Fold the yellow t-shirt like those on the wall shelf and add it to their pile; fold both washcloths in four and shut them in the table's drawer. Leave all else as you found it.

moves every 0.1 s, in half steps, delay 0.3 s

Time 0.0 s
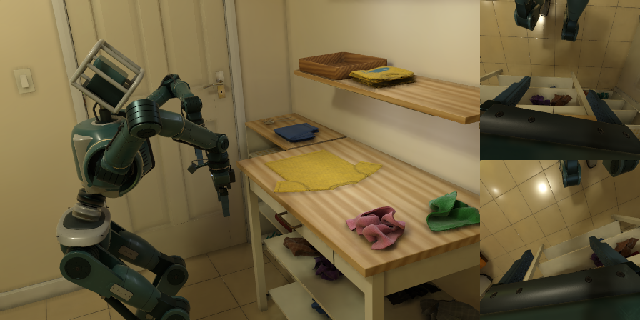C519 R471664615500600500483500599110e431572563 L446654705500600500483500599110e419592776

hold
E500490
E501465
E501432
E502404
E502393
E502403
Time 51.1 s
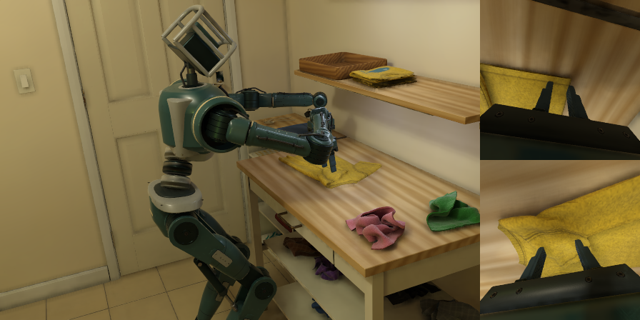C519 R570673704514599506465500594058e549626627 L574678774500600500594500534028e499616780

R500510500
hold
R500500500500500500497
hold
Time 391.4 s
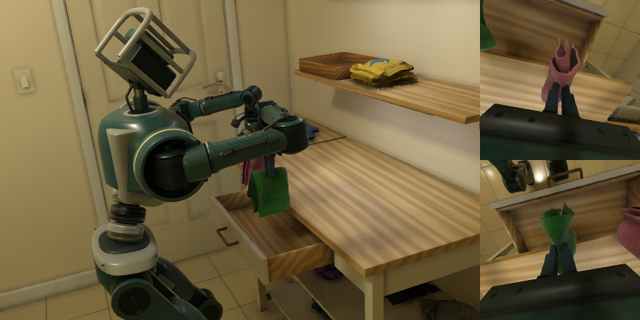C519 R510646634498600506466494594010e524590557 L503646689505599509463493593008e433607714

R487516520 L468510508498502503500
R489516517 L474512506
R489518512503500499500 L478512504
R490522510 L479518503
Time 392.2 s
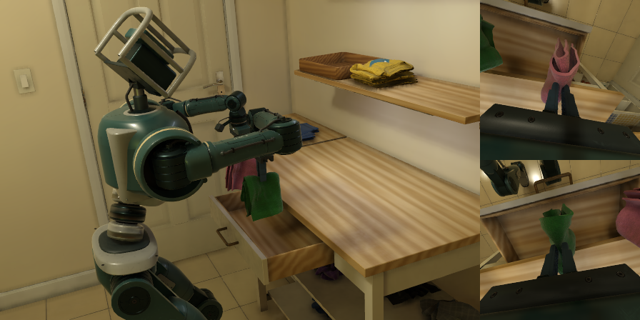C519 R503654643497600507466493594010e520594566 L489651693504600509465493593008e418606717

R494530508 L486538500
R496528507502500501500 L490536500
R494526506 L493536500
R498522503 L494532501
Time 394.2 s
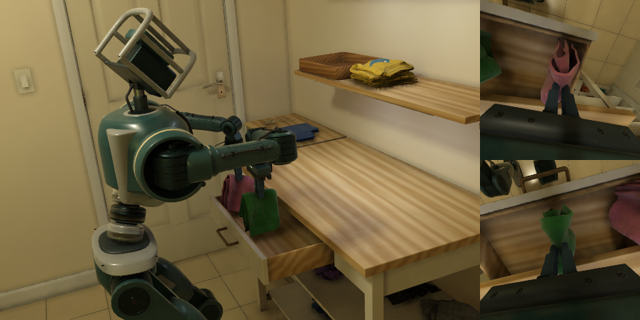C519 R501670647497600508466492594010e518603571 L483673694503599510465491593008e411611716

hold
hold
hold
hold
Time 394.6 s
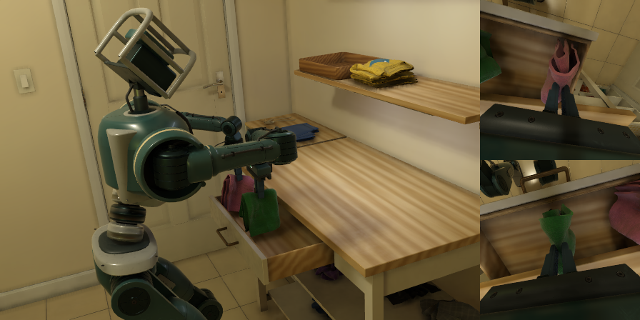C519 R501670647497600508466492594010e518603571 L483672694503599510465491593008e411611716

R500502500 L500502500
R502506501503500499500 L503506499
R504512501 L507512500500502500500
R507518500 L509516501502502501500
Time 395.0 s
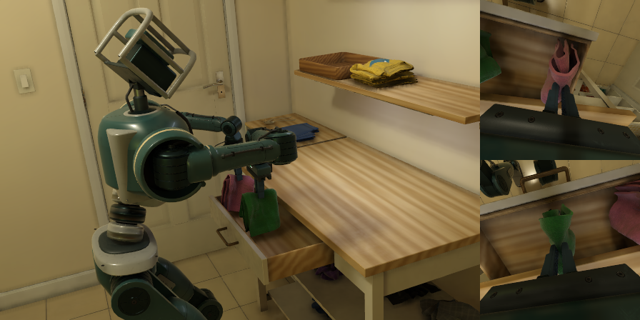C519 R501670647497600508466492594010e518603571 L483672694503599510465491593008e411611716

R509524501502500501500 L509520501
R509526501 L510524500
R511526498503500499500 L511524498502502501500
R509526497503500499500 L509522497503502502500
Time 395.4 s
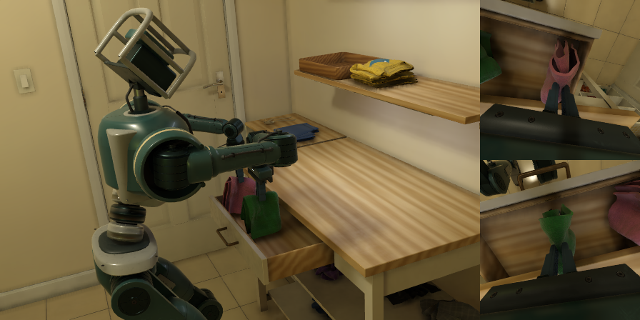C519 R502673647497600509466491594010e518604570 L484675694502599511466491594008e413612716

R508526496503500502500 L510522492504500501500
R508524491506500502500 L510524490504500501500
R509522487506500502500 L509522487504500501500
R508524484505500503500 L508520484506500502500
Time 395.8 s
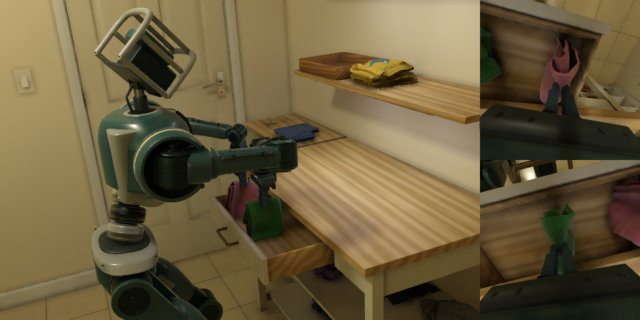C519 R504679647497599510466489593010e518608569 L487681693501599512467489594008e416615715

R511522481505500503500 L508520481505500503500
R509520480506500502500 L508520481506500502500
R506518480506500502500 L508516481508500503500
R507518478508500503500 L506516480508502503500
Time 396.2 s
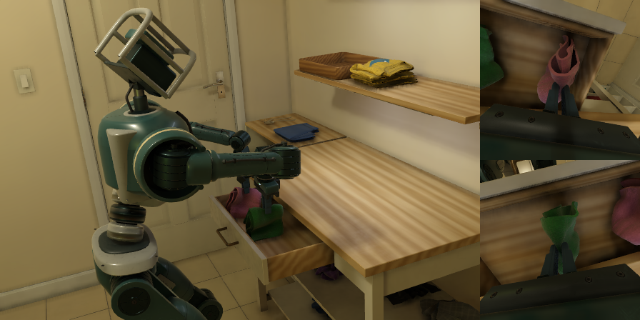C519 R506684644495599514466485593010e519611565 L489686690500599516466485593008e420619714

R507516478509500504500 L508514481508500503500
R507514476508500503500e510504463 L507514478508500503500
R507512478508500503500e509502470 L507510478508500503500
R507508483506500502500 L507508483506500502500
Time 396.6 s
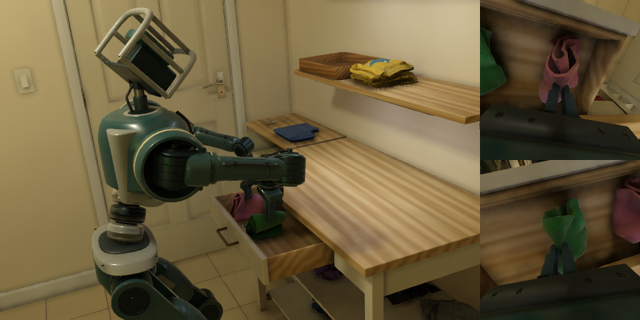C519 R508688639493598519467480592010e521614558 L490689686499598521467480592008e426622712

R503508488503500502500 L505506489504500501500
R503504492 L503504492
R502500497502500501500 L499502497502500501500
hold
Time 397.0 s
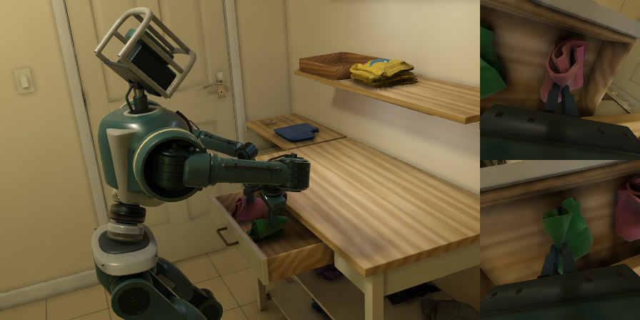C519 R509691635492597524467475591010e523615551 L492692681497597525467475591008e431625709

R500500500
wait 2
R501502498 L502502497502500501500
R503506492504500501500 L503506492
R506512485506500502500 L506510487506500502500
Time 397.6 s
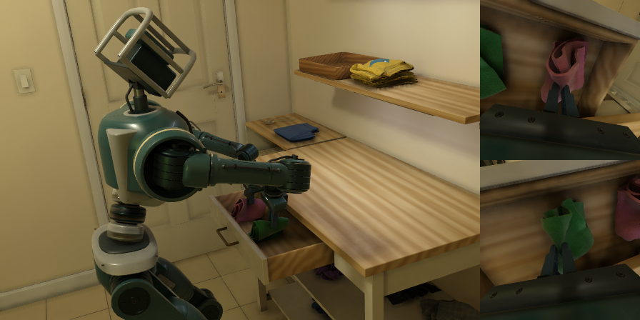C519 R509691634491596525467474591010e523616550 L492692681497596526467474591008e432626708

R506516480508500503500 L508516481508500503500
R506518477508500503500 L508518477508500503500
R507520476508500503500 L507520478508500503500
R508520477508500503500 L508520477509500504500
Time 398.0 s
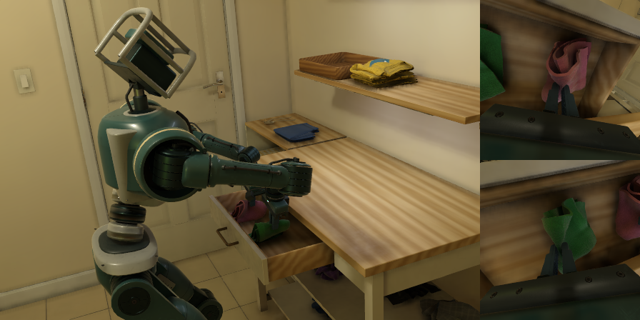C519 R510693632490596527467471590010e524616547 L493694679496596529467471590008e434627707

R507520478508500503500 L507520478509500504500
R507520478508500503500 L507520478508500503500
R507522478508500503500 L509520480508500503500
R507522478508500503500 L510522478506500502500
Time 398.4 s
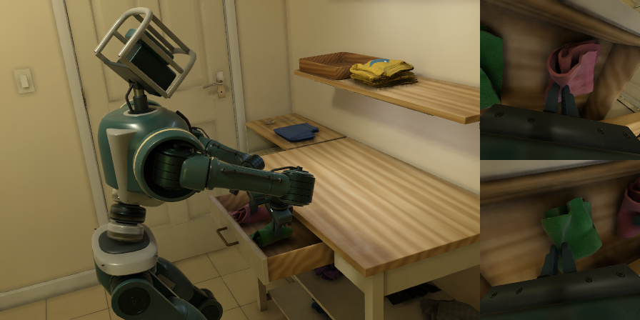C519 R512697627489594533468465588010e524620539 L495698673493594535468465588008e440631702

R508522477508500503500 L507522478506500502500
R507522478506500502500 L506522480506500502500e523510477
R507520483505500503500 L508520481506500502500
R505516486503500502500 L506516487
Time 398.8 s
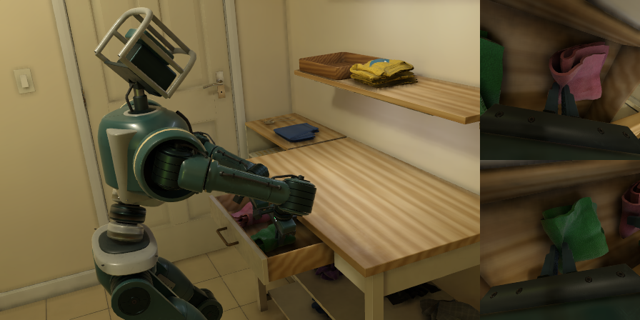C519 R514702622487592538469460586010e523623533 L496703669491592539469460586008e446635697

R502512489 L503510492502500501500
L501504496
hold
hold
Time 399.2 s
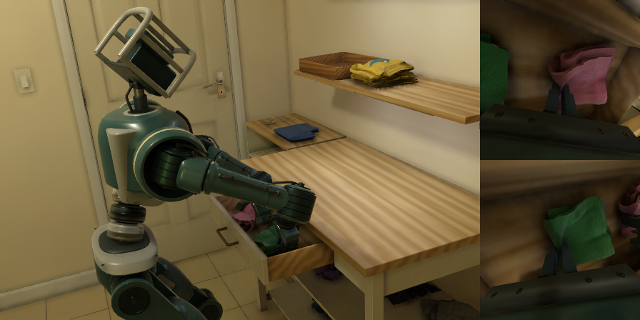C519 R515705619485589542469455584010e522625528 L498707665490590542469457585008e450637693

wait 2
L500502500500500500506
hold
R501506496497500501510 L500500500500500500510
L500500500500500500504
hold
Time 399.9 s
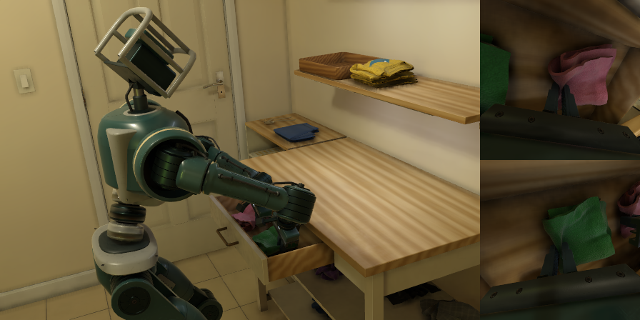C519 R515705619485589543469455584011e522625527 L498707665490590543469457585009e450638692

L500500500502500501505
R498500499497498501508 L500500500502500501515
R499500497 L501500498500500500500
R501500498498500499506 L501498498500500500510
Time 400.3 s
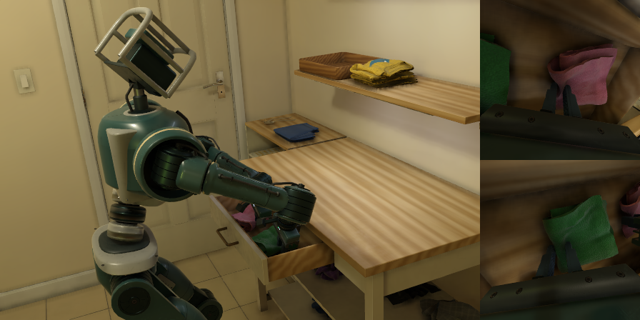C519 R515706618485590542470456584021e522626527 L498707665490590543469456585013e450638692

R502500497498500499500 L501498498498500499500
R502500494496500499500 L502496497
R504498491494500498500 L503494492496500499500
R506492487494500498500 L505492486494500498500
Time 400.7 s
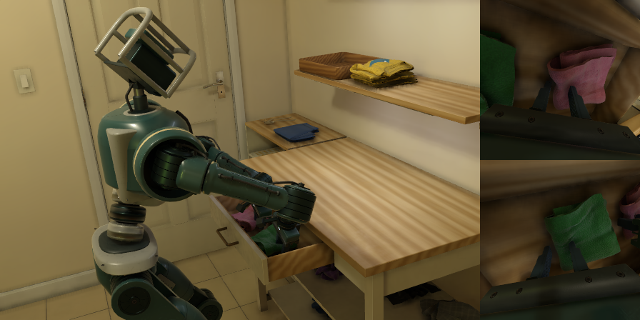C519 R515706618485590541469457585034e522625527 L498707664490590543470456584034e451638692

R508486484494500498500e507480493 L506488485494500498500
R507484483494500498500e507478493 L505486482494500498503
R506482485492500497500 L507482483492500497500
R506480485491500496500 L506480485491500496500
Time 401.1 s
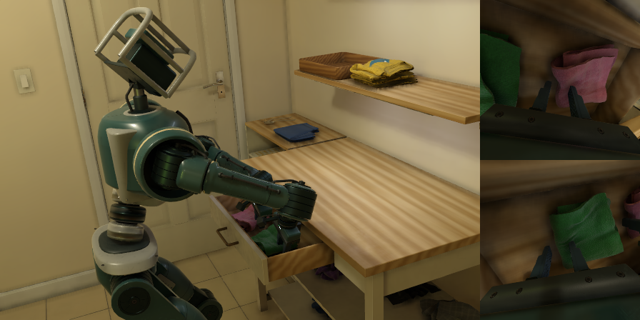C519 R516705615486592537469461586034e522624527 L499705662491591540469459586034e451638692

R505476486489500495500 L506476485487500494500
R505472486486500495500 L504472483486500495500
R502468489485500494500 L501470488486500495500
R500466493485500494500 L499466494486500495500
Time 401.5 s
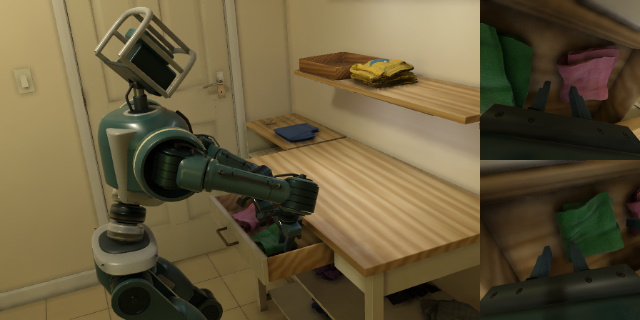C519 R517700612488594531467467589034e524619526 L500701659493594534468466588037e451637692

R497464498486500495500 L498464496486500495500
R497462501486500495500 L498464499485500494500
R498462499486500495500 L498464499486500495500
R497462501486500495500e506468523 L497464498488500497500
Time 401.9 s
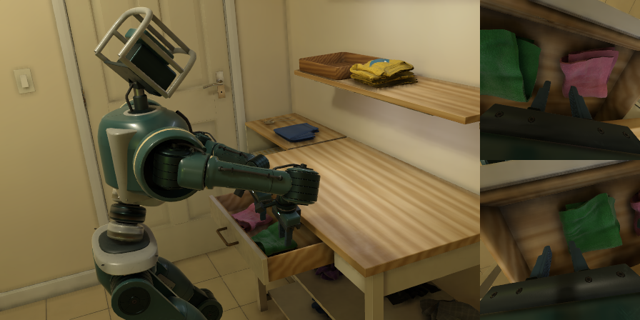C519 R517693610492598520466478592034e526614528 L500694657497597524467477591037e448635696

R497468501491500496500e504470519 L497468498491500496500e489484517
R500476500492500497500 L497474501492500497500e491484513
R498484499494500498500 L498484499494500498500
R500490500 L500490500
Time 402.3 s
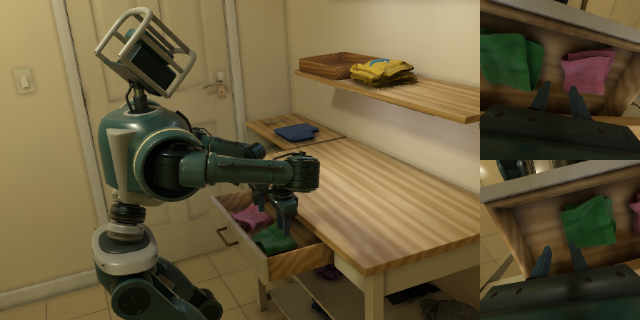C519 R517685610496599511466489593034e527608533 L500686656501599514466487593037e444632700

R500494500 L500496500
hold
hold
hold
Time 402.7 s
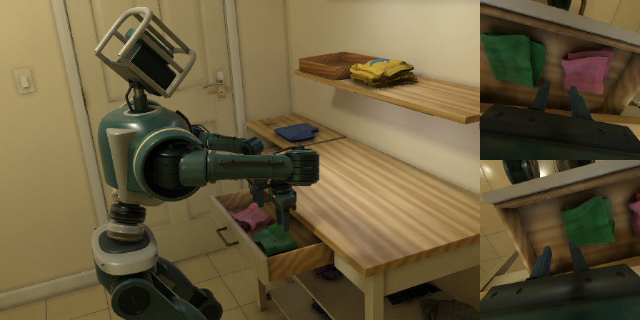C519 R517682610497600507466492594034e527604535 L499682656502599510466491594037e443630702

R501502503498500499503 L501500503
R502502508498500499506 L500500507498500499504
R502500516501500498500 L500500514
R503500521501500496505 L499500519499500497506
R504500527502500494500 L500502524501500496500
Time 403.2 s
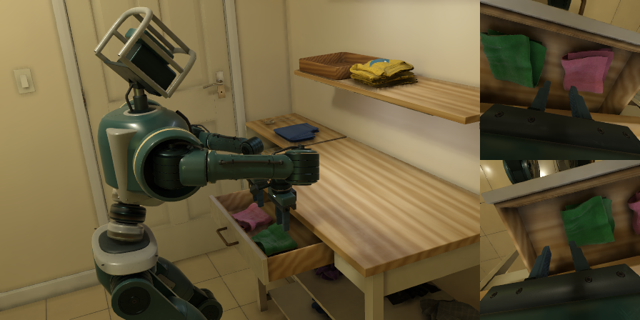C519 R517682610497600507466493594040e527604535 L499682656502599510466491594037e443630702

R503502531500500493506 L501502530501500496507
R505502535500502493500 L500502532499500494500
R505502535500500493507 L499502533499500494506
R504502534501500491500 L500502532499500494500
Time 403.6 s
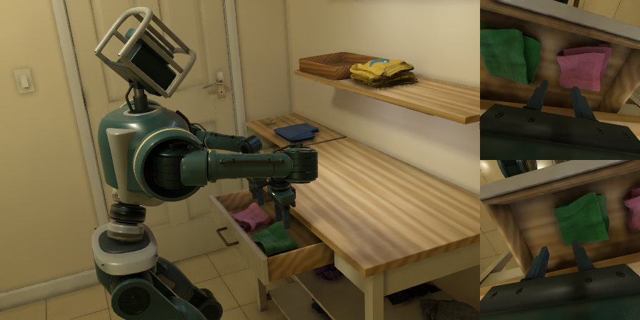C519 R517682615501600507466493594049e527605539 L499683661505599510466492594050e439629704

R503502531501500491506 L503504528499502494507
R505502528501500491500 L501504527499500494500
R505502525501500491506 L501504523500500493505
R503504521501500491500 L500506517500500493500
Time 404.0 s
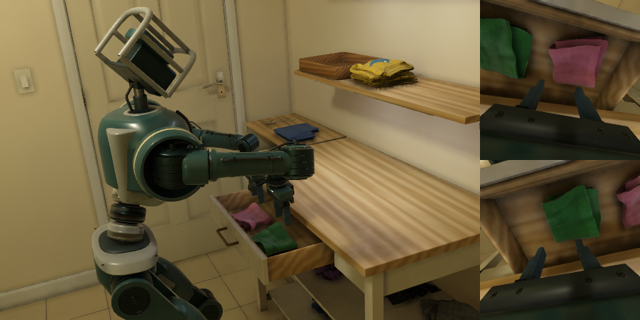C519 R518682623507600507466495594062e526605547 L500683668509599509466494594063e434627707

R502506518501502491500 L500508514500500493500
R502510516501500491500 L502514511498500492500
R501516513502500489503 L500522510500500490503
R500526510502500489500e494504515 L500528510501500491500
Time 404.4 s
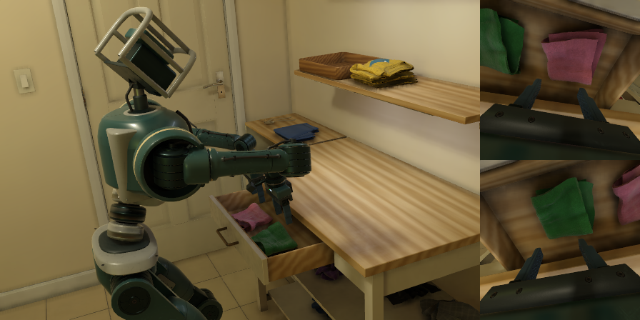C519 R519683628513599508466497594070e525606553 L500684673514599509466496594071e429626709

R502534508501500488500 L502532508501500491500
R502536508501500488500 L502534508500500490500
R500536507502500489500 L500534507500500490500
R500534507501500491500 L500532507502500494500
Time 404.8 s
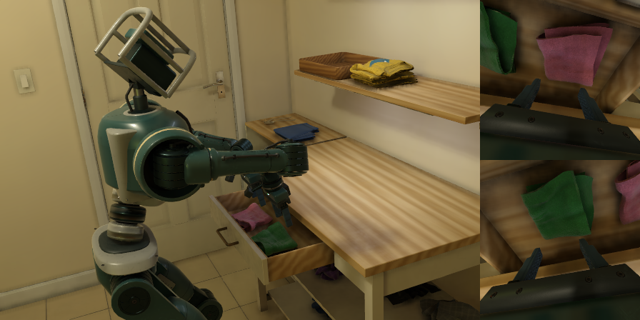C519 R519688630521597509466499594073e523607557 L500689675520597509466499594074e425627710

R502532508501500496500 L503530507
R502530508501500498500 L503530507501500498500
R502530508501500498500 L502528508
R501526506 L501526506499500497500
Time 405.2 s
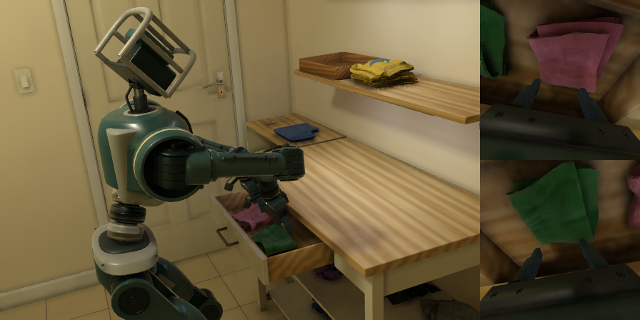C519 R519696632528596509466501594073e521611560 L500697677526596509466500594074e422629709

R501526506501500498500 L501524506
R501522506 L501520506
R499516504 L499516504e504498501
R501512503e496500509 L500510500
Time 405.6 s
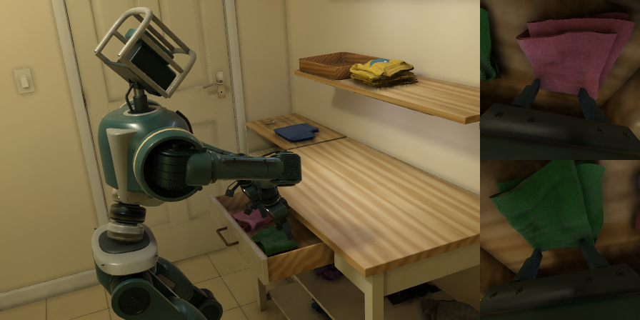C519 R520702634529595510466500594073e519616563 L501703678527596509466500594074e422631708

R500508500500500500503e498498506 L502506501
R500506500500500500503
hold
hold
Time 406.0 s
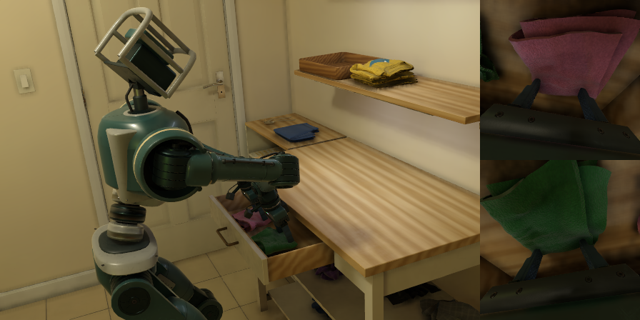C519 R520704635529595511466500594074e518617564 L501706679527596510466500594074e422631708

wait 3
L499506502
R500508500
L502506501
L502508501
hold
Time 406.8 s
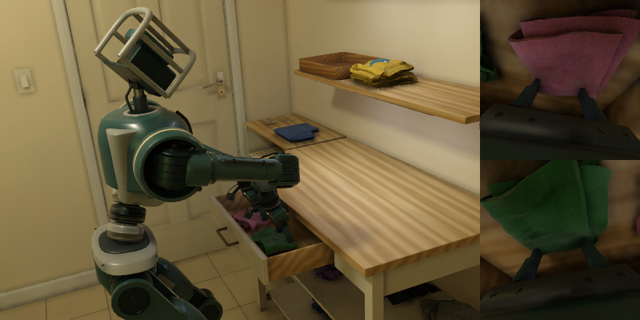C519 R520705635529595511466500594075e518617564 L501706679527596510466500594074e422631708

hold
L500508500
hold
hold
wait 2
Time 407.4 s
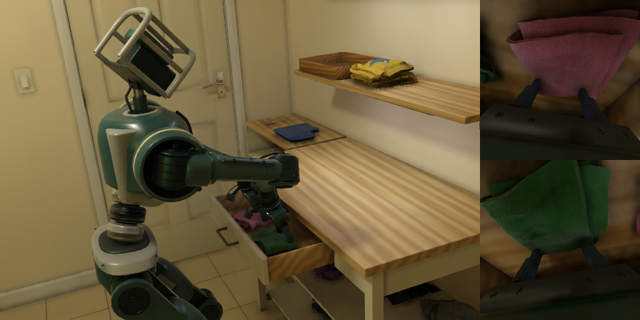C519 R520705635529595511466499594075e518617564 L501707679527596510466500594074e422632708

L499508502
hold
hold
L502510501
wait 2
R500502500497500501500 L499502502
R498490499496500502500 L499492502499502502500
R498474499497500505497 L499480502
R498460499497500505500 L498464499499500504497
R498452496496500507500 L497456498498500506500
R497454493496500509496 L497456498497500508497
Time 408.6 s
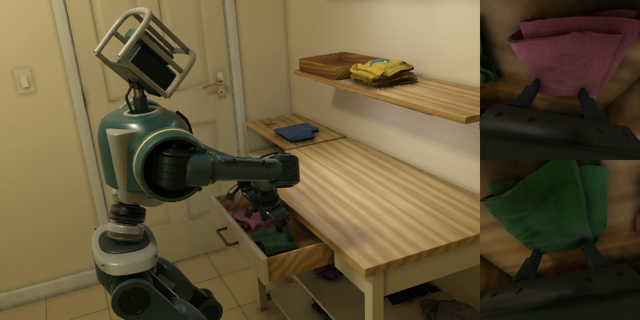C519 R520704635529595510466500594076e518617564 L501706679527596509466500594074e422631708

R496456488496500509500e512470486 L496458495497500508500
R495458482496500509497e513468480 L496458492496500509496
R496458478496500509500 L492458490496500509500
R495460472495500511496 L492460487498500511496
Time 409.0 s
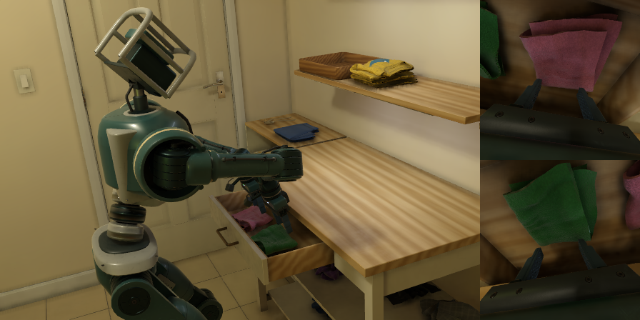C519 R519694634523597508466501594068e520612562 L500697679523597508466500594070e423628710

R492460466495500511500 L490460486497500512500
R493464464497500512500 L491462484496500509500
R495476472 L492472487497500508500
R498484482497500505500 L496482492
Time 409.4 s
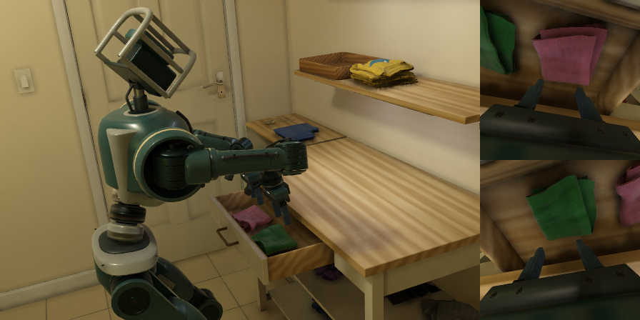C519 R518685629516599505466501594061e523606557 L499688677516599506466500594062e424625711

R498494492 L498492496
R499498497
hold
hold
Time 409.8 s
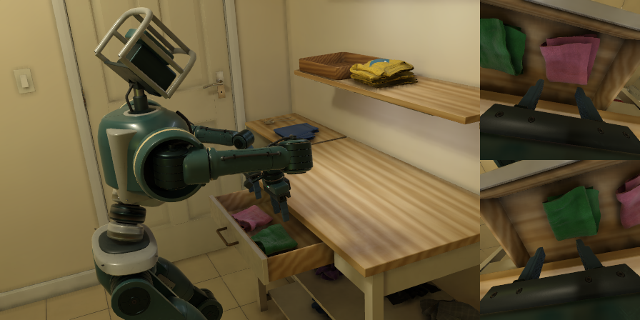C519 R517679623510599503465501594061e525603551 L497681674510599504466500594062e426624711

R494508498502502501496
R483516496501502503490
R473526494
R467532495501500503494
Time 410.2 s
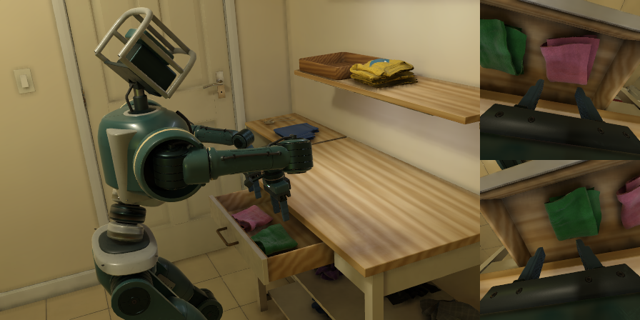C519 R517679622510599502465501594061e525602551 L497681674510599504466500594062e427624711

R467538495499500504500e497516505
R472542495499500504497
R477544499499500504500
R481546499499500504500
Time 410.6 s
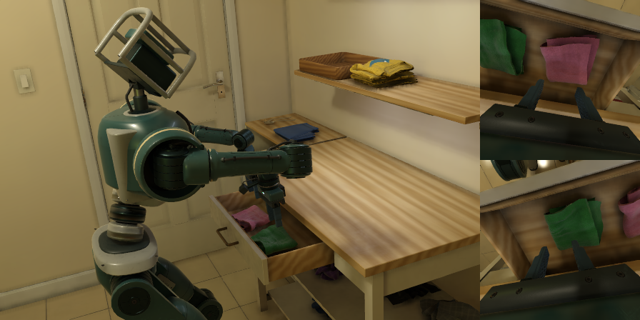C519 R511685621507600502466500594045e525606551 L497681674510599504466500594062e426624711

R485548497
R489548498499500502500
R493538500
R497526501502500501497
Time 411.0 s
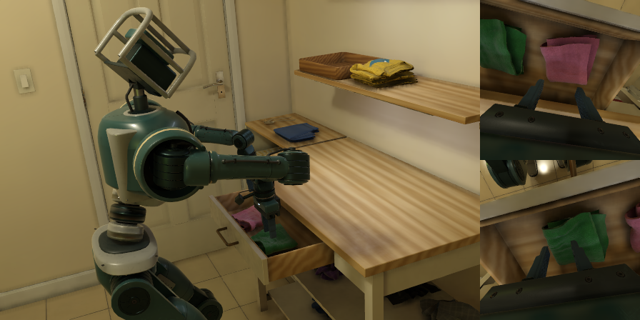C519 R506695621504600502466500594042e524611553 L497681674510599504466500594062e426624711

R499512502
R500504500
hold
hold
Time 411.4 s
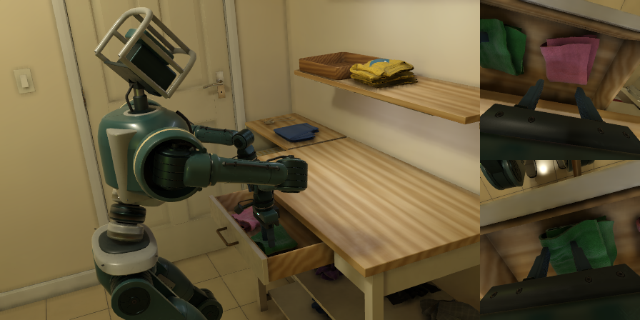C519 R505702621503600502466499594040e522617554 L497681674510599504466500594062e426624711

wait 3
R500502500
R500504500
R499506502
R499508502497500501500
R499508502
R499508502
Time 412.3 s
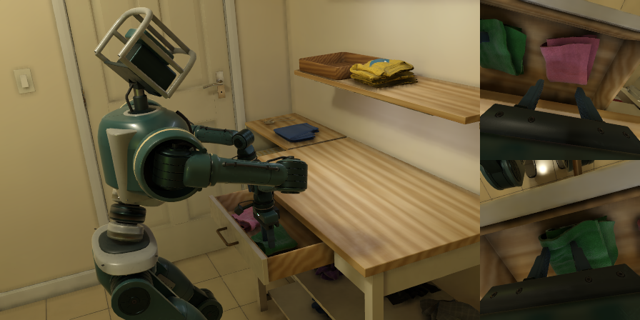C519 R505703621503600502466499594040e522617554 L497681674510599504466500594062e426624711

R500500500
hold
hold
hold
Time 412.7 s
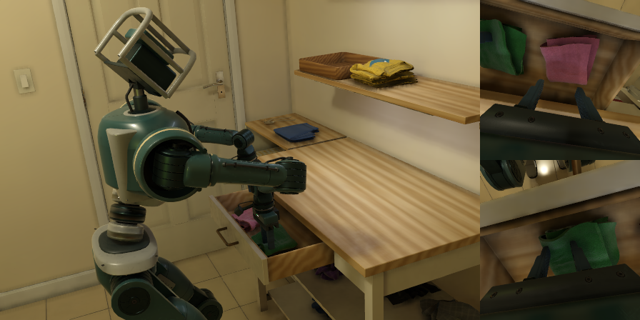C519 R504704621503600501466500594040e521618555 L497681674510599504466500594062e426624711

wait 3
R501502503
R500502507
R498502511
R495502511
R495502511503498499500
